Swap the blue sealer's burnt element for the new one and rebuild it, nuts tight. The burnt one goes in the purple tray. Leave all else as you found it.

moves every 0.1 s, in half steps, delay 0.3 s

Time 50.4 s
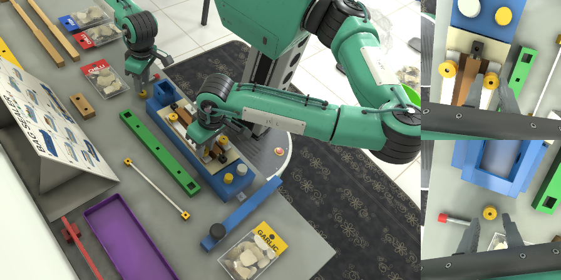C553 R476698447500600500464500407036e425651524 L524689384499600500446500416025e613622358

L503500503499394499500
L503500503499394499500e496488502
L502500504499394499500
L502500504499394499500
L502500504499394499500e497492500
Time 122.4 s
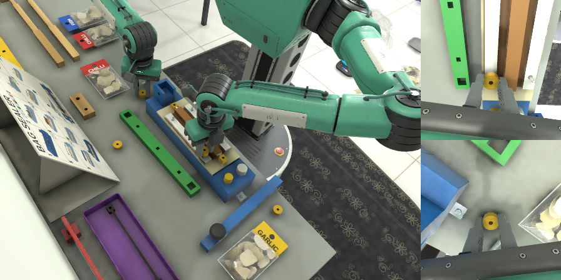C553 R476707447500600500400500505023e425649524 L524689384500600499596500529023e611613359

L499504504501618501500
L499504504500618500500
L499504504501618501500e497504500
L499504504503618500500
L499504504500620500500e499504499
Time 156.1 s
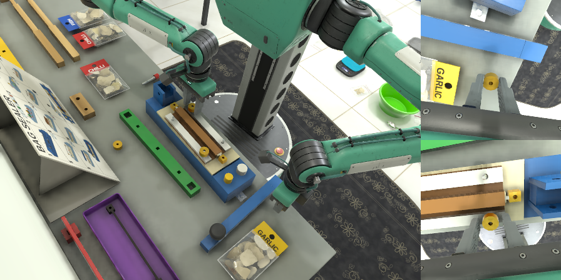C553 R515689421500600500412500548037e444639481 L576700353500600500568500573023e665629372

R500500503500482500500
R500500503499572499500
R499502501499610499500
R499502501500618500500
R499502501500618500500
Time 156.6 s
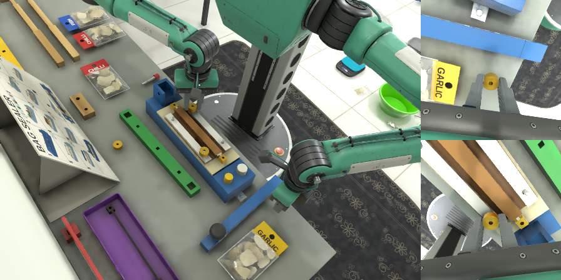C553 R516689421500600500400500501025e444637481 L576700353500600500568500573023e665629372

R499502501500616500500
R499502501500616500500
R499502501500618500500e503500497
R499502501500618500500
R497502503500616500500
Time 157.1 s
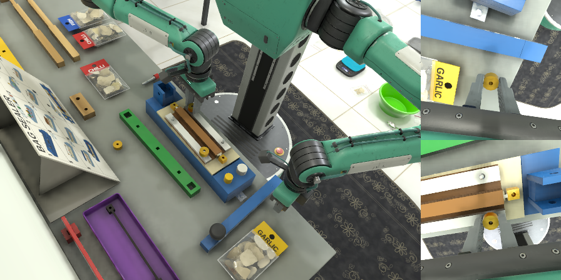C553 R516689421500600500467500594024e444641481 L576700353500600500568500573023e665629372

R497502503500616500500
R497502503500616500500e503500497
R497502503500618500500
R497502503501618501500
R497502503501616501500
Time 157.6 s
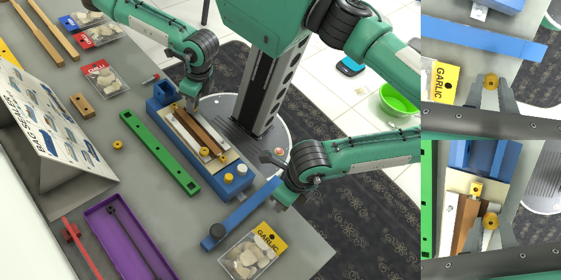C553 R516689421500600500562500578024e444642481 L576700353500600500568500573023e665629372

R499502504500616500500
R500502503500618500500e501502499
R500502503500616500500
R500502503500616500500
R500502503500618500500
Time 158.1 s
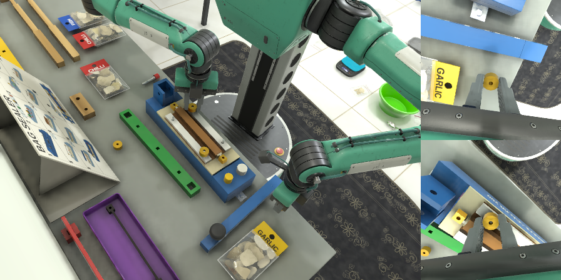C553 R515689421500600500597500478024e445645480 L576700353500600500568500573023e665629372

R500500503500616500500
R500500503500616500500
R500500503500616500500e504508498
R500500503500608500500
R500500503500568500500
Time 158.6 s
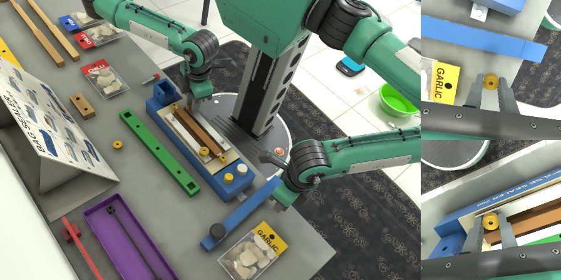C553 R515689421500600501523501403024e445650481 L576700353500600500568500573023e665629372

R500500503500524500500
hold
hold
R500500503500452500512
R500500503500402500500e496474496
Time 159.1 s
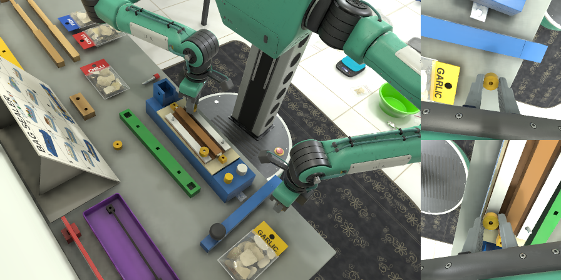C553 R515689421500600500460501408024e446652481 L576700353500600500568500573023e665628372

R500500503500386500500
R499500501500388500500
R499502501500388500500
R500502503500386500500
R500502503500386500500
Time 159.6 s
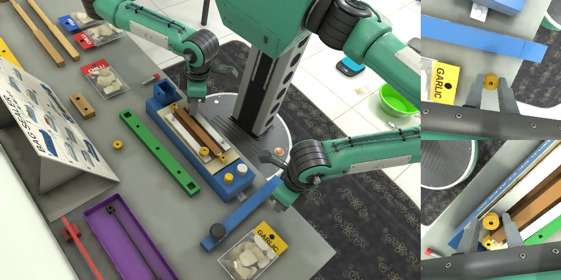C553 R515689421500600501528501404036e445648481 L576700353500600500568500573023e665629372

R500502503500386500500e500480497
R500500503500386500500
R500500503500386500500
R500502503500386500500
R499502501500386500500
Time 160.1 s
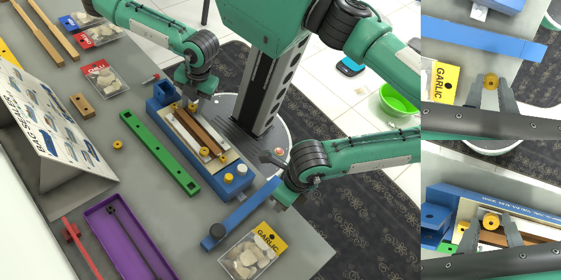C553 R515689421500600500598501480036e445644480 L576700353500600500568500573023e665628372

R499500501500388500500e500484497
R500500503500388500500
R500502503500386500500
R500502503499386499500e496482502
R500502503499386499500
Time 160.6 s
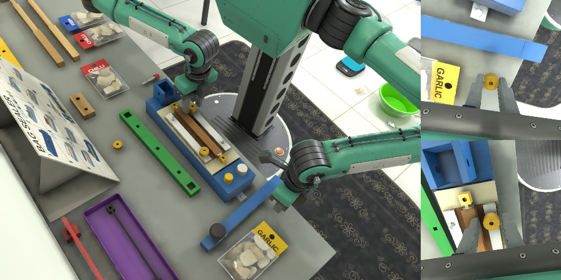C553 R515689421499600500563500578036e444642480 L576700353500600500568500573023e665629372

R500500503500386500500
R500500503500388500500
R500500503500388500500
R500502503500386500500
R500502503500386500500e503488497
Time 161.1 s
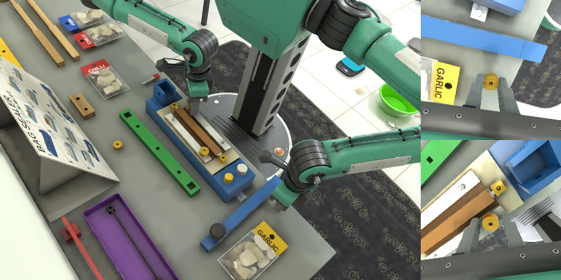C553 R515689421500600500460500592036e444640481 L576700353500600500568500573023e665629372

R500500503499386499500
R500502503499402499464
R500504503500480500500
R500500500499564501500e499492499
R499500501499602501500
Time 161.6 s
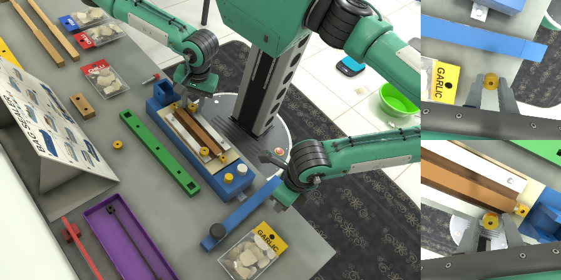C553 R515689421501600500400501508036e444638481 L576700353500600500568500573023e665628372

R499500501500610500500
R499500501500610500500
R499500501499610501500
R499500501499610501500
R499500501500608500500e501496499
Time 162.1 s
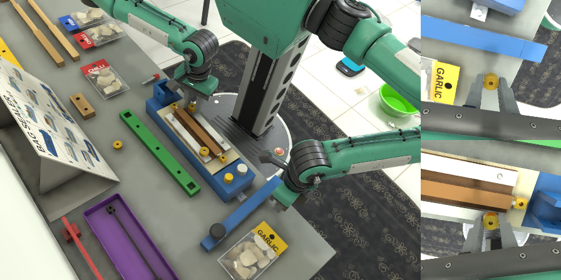C553 R516689421501600500426501568025e444640481 L576700353500600500568500573023e665629372

R497500503500608500500
R497500503500608500500
R497500503500608500500
R497500503500608500500
R497500503500608500500e504498496
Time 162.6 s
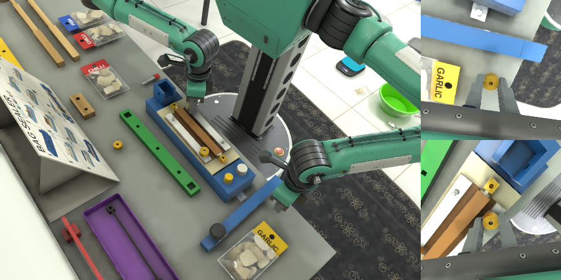C553 R516689421500600499522501598025e444641481 L576700353500600500568500573023e665629372

R497500503500608500500
R497500503500608500500
R499500504500608500500
R499500504500608500500
R499500504500610500500e501502499
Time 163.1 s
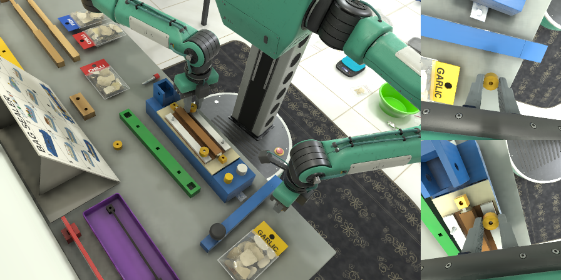C553 R515689421500600500595501532025e444644480 L576700353500600500568500573023e665629372

R500500503500612500500
R499500501500610500500
R499500501500610500500
R500500503500610500500e501504499
R500500503500612500500
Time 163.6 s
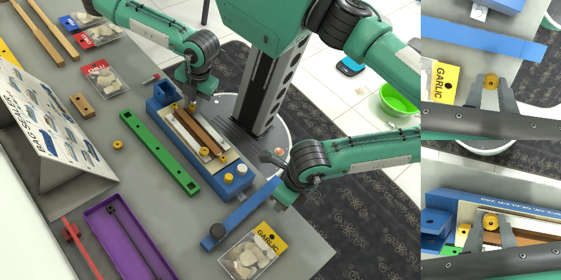C553 R515689421500600500576501435023e445647480 L576700353500600500568500573023e665629372

R500500503500606500500
R500500503499566501500
hold
R500502503500504500500
hold
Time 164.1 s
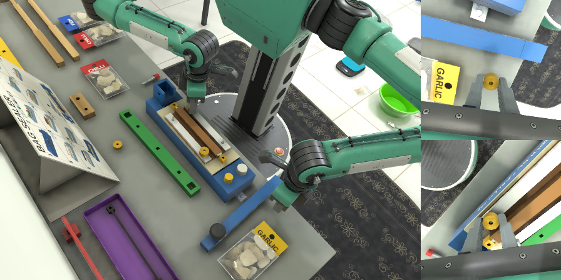C553 R515689421500600501490501401024e445650481 L576700353500600500568500573023e665629372

hold
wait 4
R500502503500530500500
R500502503500556500500
R500502503500544500500
hold
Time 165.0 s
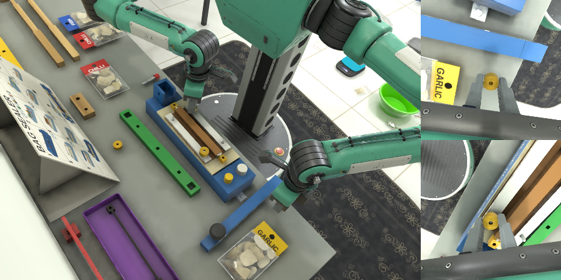C553 R515689421500600501479501402024e446650481 L576700353500600500568500573023e665629372

hold
R499502504500504500512
hold
hold
hold
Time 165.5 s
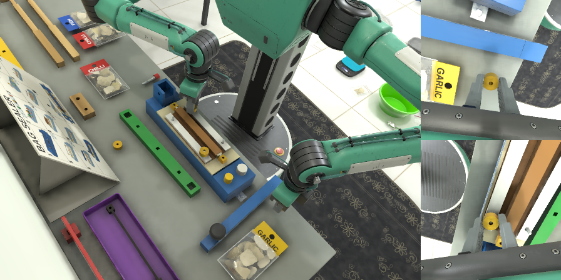C553 R515689421500600501462501408026e446651481 L576700353500600500568500573023e665629372

hold
hold
R500498503
R500486503
R496472499500496500500 L500496503
R475466488500468500500 L497470506
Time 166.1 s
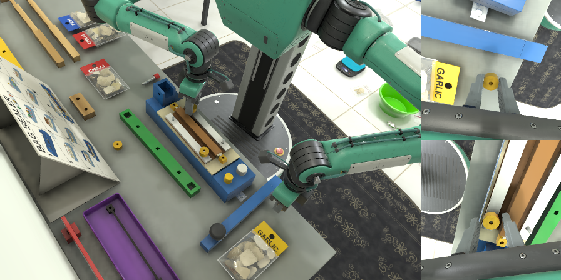C553 R515689421500600501460501408037e446651481 L576700353500600500568500573023e665629372

R451466477499436499500e481442512 L492440512
R431476469500418500500e475430518 L472418531
R418486463499410501500e480452519 L453412552
R413496459500408500500e487476515 L437432572
R413498459500406500500 L423458587
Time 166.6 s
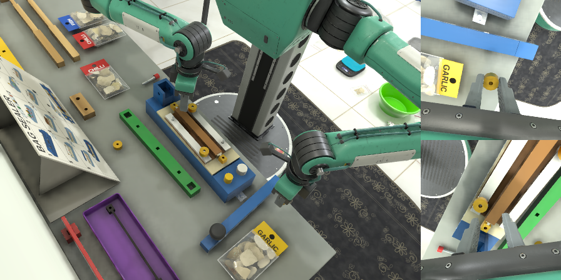C553 R506681416500600501501501400037e442640483 L573688356500600500568500573023e665626372

R415502460500406500500 L417482594e409472463
R415506460499406501500 L414496597e396468465
R416518461499406501500 L414506597e390470470
R420532463500406500500 L419514592e390480475
R433550469499406501500 L440528569e409492484
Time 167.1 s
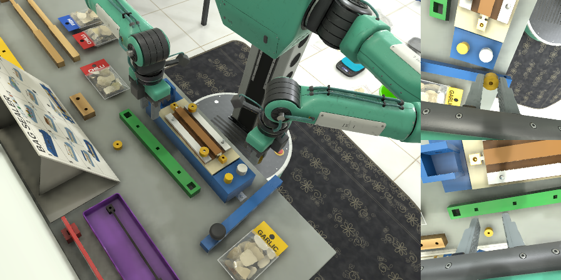C553 R482681404500600501578500438037e439637486 L552677379500600500568500573023e643618363

R448566477499410501500 L461536546
R470570486499428501500 L483526522
R488564495499448501500 L496510507
R499538501499472501500
hold
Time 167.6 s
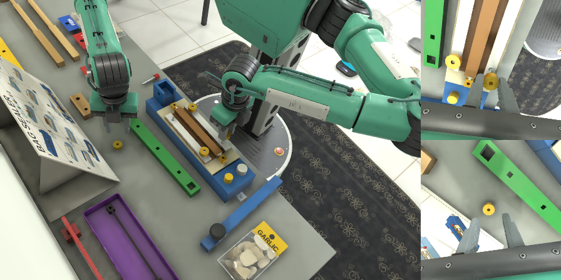C553 R465695396500600500599500516037e440642486 L537684395500600500568499573023e622617358

hold
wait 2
R501500501
hold
L501502501
hold
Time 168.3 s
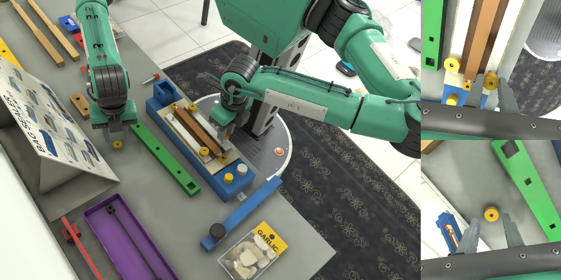C553 R465700396500600500596500527037e440645486 L537684395500600501568500573023e622617358

hold
hold
R501522501 L499506504500494500500
R501542501 L499512504499488501500
R500538503 L499518501
R500520503500500500464 L500518503
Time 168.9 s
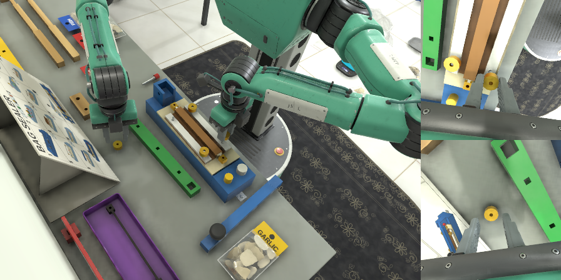C553 R465701396500600500596501527037e441645486 L538684395500600501567500574023e622617358

R500508503 L500518503
L500516503500508500500
L500510503500548500500
L499504504500594500500e494498500
L499504504501614499500
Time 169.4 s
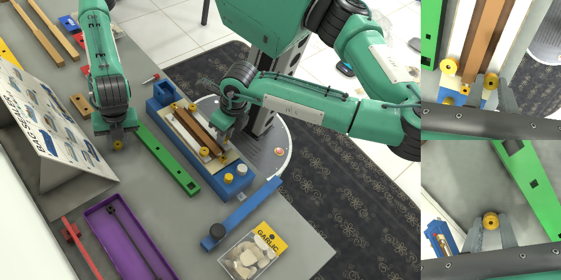C553 R465707396500600500596500527025e441648486 L537689395499600500566500575023e622620358

L499504504500616500500e497496500
Re500490497 L499504504500616500500
L499504504501618499500
L499504504503618500500
L499504504503618500500e501500499
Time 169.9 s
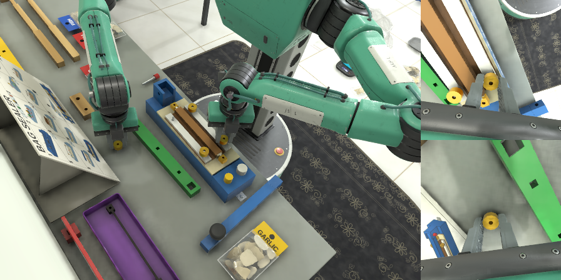C553 R465707396500600500596500527025e441648486 L537689395500600500599500484023e622619358

L499504504501618501500
L499504504501618501500
L499504504501618501500e497502500
L499504504501618501500
L499504504503618500500e497496500
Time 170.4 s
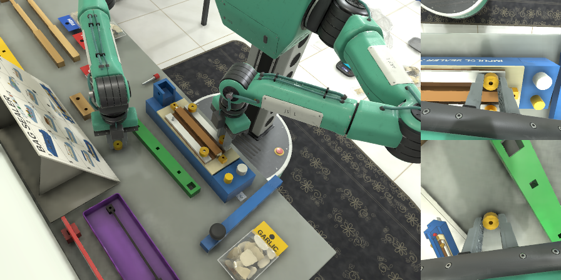C553 R465707396500600500596500527025e441648486 L537689395500600500528500404023e622621358

L500504503503618500500
L500504503503618500500
L500504503503618500500e497502500
L500504503501618501500
L500504503500618500500e497496500
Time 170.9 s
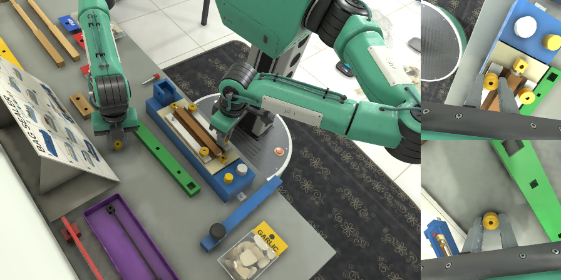C553 R465707396500600500596500527025e441648486 L537689395500600500426500433023e622622358

L500504503500616500500
L500504503500616500500
L500504503500618500500e497500500
L500504503503618500500
L500504503503616500500e496496502
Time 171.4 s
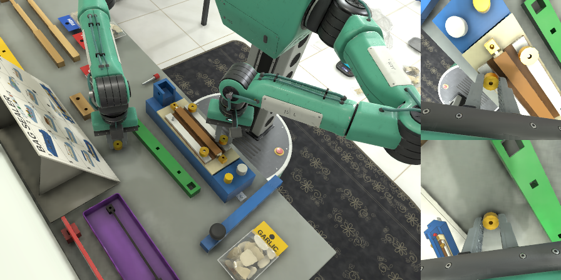C553 R465707396500600500596500527025e441647486 L537689395500600499407500538023e622622358

L500504503501616501500
L499504504501618501500
L499504504501610501500e497502500
L499504504501568501500
hold
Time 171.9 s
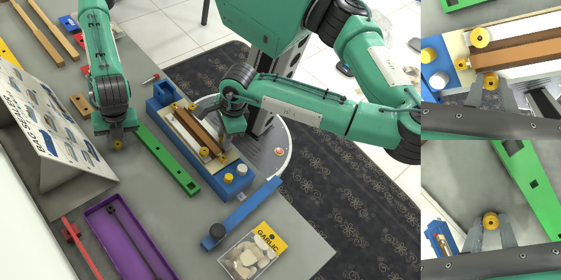C553 R465707396500600500596500527025e441647486 L537689395500600499494501600023e622622358

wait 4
R499502501
hold
hold
R500488503 L500502503500452500513
R500476503500492500500 L500500503500402500500e496494502
R500478503500458500500 L500500503500384500500
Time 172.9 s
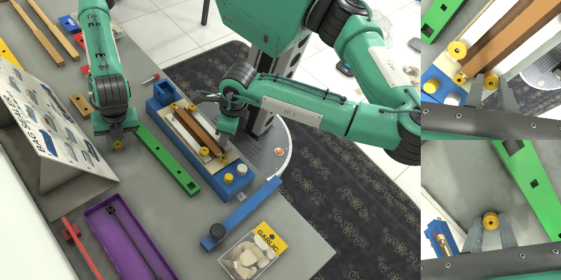C553 R465707396500600500596500527025e441647486 L537689395500600499524501597023e622622358

R500490503500420500500 L500500503500382500500e496494502
R500496503500404500500 L500502503500384500500
R500496503501402501500 L500500503499384499500
R499496501501402501500e501484496 L501500501499384499500e500492500
R499496501500402500500 L500500503499384499500
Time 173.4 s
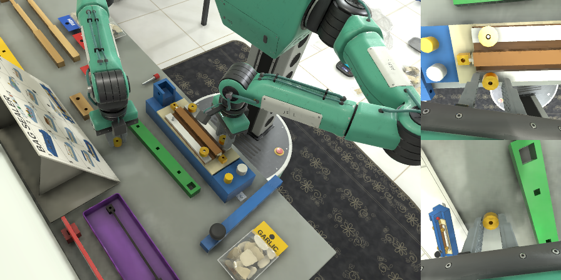C553 R465703396500600500577500564025e440645486 L537689395500600500437500577036e622622358

R500494503500400500500 L500502503499384499500
R500496503500400500500e500488497 L500502503499384499500e497492500
R500496503500402500500 L500500503499384501500
R500496503500402500500 L500500503499384501500
R500496503500400500500e500488497 L500502503499384499500e499494499
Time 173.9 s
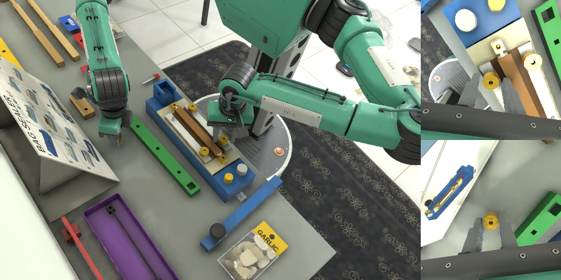C553 R465701396500600500492500600025e440642486 L537689395501600500403501477036e621621358

R500496503500400500500 L499502501499384499500
R500496503500402500500 L499502501500384500500
R501496501500408500500 L500502503500384500500e503494500
R501498501500444500500 L500500503499384499500
R500500503500482500500 L500500503499384499500
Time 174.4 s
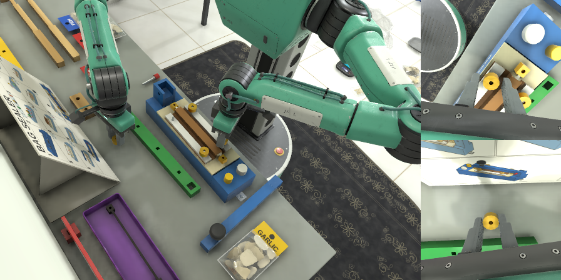C553 R465700396500600500410500543025e440641486 L537689395500600500489500401036e622621358

L500500503500384500500e503492500
R500500503500500500500 L500502503500384500500
L500502503499384499500
L500502503499384499500e497492500
L500500503500384500500
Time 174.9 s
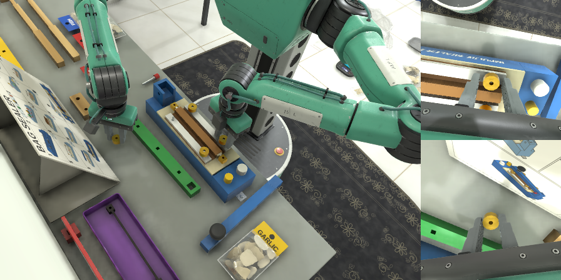C553 R465699396500600500402500520025e440640486 L537689395500600500578500437036e622620358

L500500503500400500464
L501502501500482500500
L501502501499570501500e496496502
L500502503499610501500
L500502503500618500500
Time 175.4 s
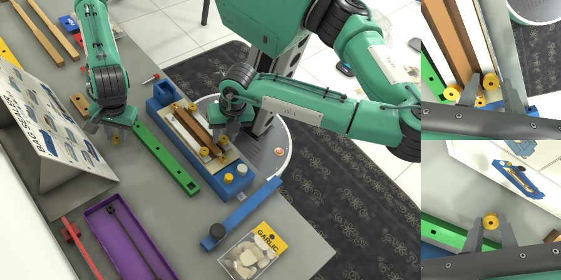C553 R465699396500600500402500520025e440640486 L537689395500600501596500528026e622620358

L499502501501616501500e500498500
L499502501501616501500
L499502501501618501500
L499502501501618501500e500498500
L499502501501616501500
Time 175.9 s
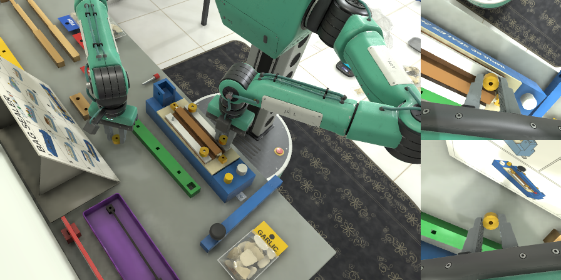C553 R465699396500600500402500520025e440640486 L538689395500600500573500432025e622620358

L497502503501616501500
L499502504501616501500e500498500
L499502504503616500500
L499502504503618500500
L499500504503618500500e500496500
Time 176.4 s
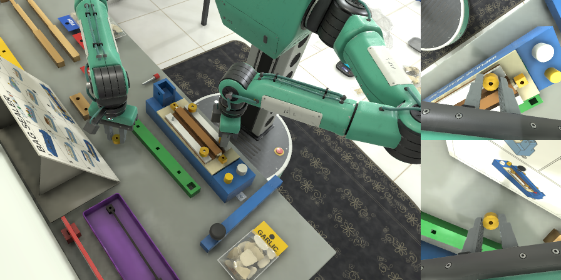C553 R465699396500600500402500520025e440640486 L538689395500600499470499405025e621621358

L499500504503616500500
L499502504503616500500
L499502504503616500500e497498500
L499502504501616499500
L500502506500618500500
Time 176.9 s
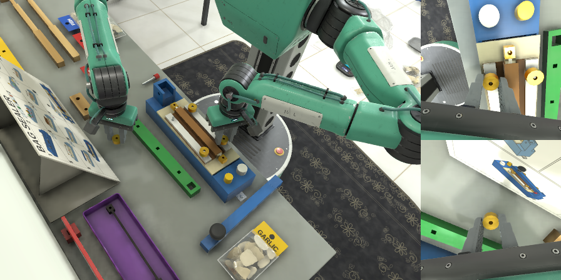C553 R465699396500600500402500520025e440640486 L537689394500600499401500485025e622622358

L502502504500618500500e500498500
L502502504500616500500
L502500504503616500500
L502500504503618500500e500500500
L500502503501608501500
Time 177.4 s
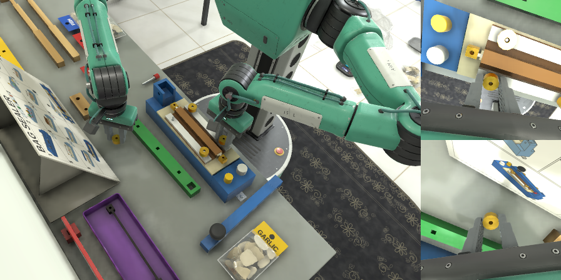C553 R465699396500600500402500520025e440640486 L537689395500600499444501583025e622622358

L500500503501566501500
L500500503500524500500
hold
hold
L501500501501450499511e496490502
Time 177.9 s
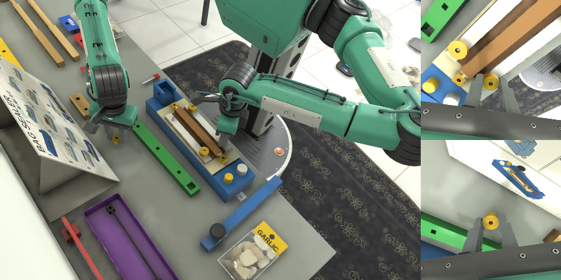C553 R465699396500600500402500520025e440640486 L537689395500600499525501597025e622623358

L501500501500400500500
L501500501500384500500
L500502503500382500500e497494500
L500502503499382499500
L500500503499384499500
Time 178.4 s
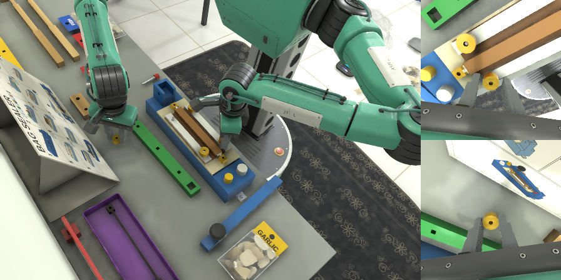C553 R465699396500600500402500520025e440640486 L537689395500600500478500598036e622622358

L500502503499384499500e494496500
L500502503499382499500
L500500503500384500500e499492501
L500500503500384500500
L500500503499384499500
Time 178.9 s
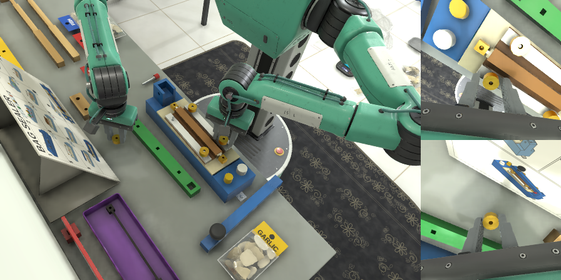C553 R465699396500600500402500520025e440640486 L537689395500600500403500523036e621622358

L500502503499384499500e497492500
L500502503499382499500
L500500503499382499500
L499500501500384500500e500496500
L501502501500384500500
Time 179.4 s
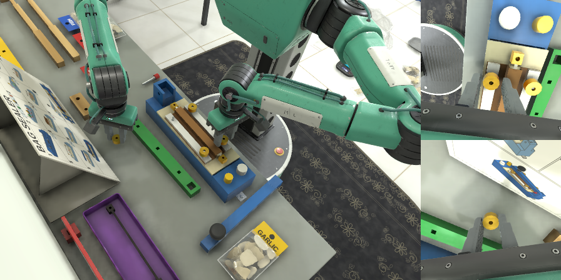C553 R465699396500600500402500520025e440640486 L537690395500600500437500422036e622621358

L500502503499384499500
L500502503499384499500e497494500
L500500503499384499500
L500500503499382499500e500490500
L500502503499382501500
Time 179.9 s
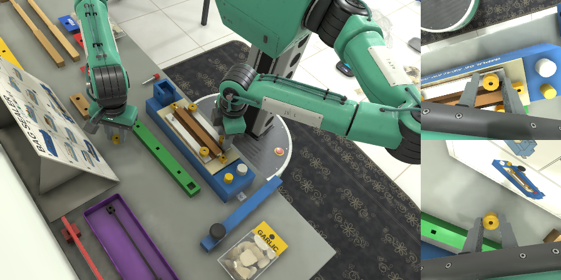C553 R465699396500600500402500520025e440640486 L537689395500600501542500409036e622621358

L499500501497384500500
L500500503499384499500e494494500
L500500503500400500464
L500502503500482500500
L501502501500572500500e500496500
